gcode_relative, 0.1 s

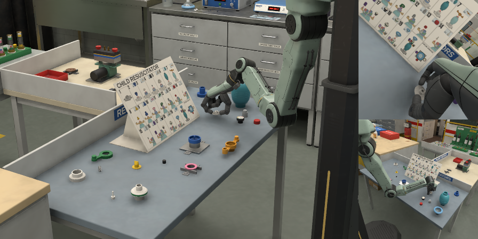R 598 -154 16, 0 0 -100, 92 39 0, 16, tips 22 32 128, 23 81 130, 8 53 78, -14 50 70. Base. Camera -915 1670 994, 64 -67 -39, -73 -68 -2

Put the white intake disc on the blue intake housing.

G91 G1 X-6.2 Y13.4 Z4.3 A-0.1 B-0.1 C0.4 S12.2
